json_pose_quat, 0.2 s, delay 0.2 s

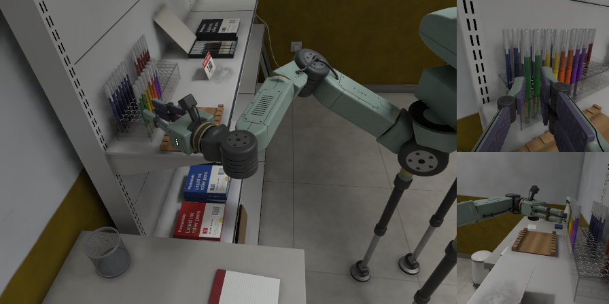R 878 -85 316, 64 -77 -3, -77 -64 0, 18. Base. Camera 786 532 728, -8 -73 -68, -98 17 -7
{"arm": {"position": [0.878, -0.085, 0.316], "rotation": [0.297, 0.649, -0.304, 0.631], "gripper": 0.018}, "base": [0.000, 0.000, 0.000]}

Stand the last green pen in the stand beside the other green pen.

{"arm": {"position": [0.832, -0.105, 0.324], "rotation": [0.169, 0.728, -0.181, 0.639], "gripper": 0.051}}
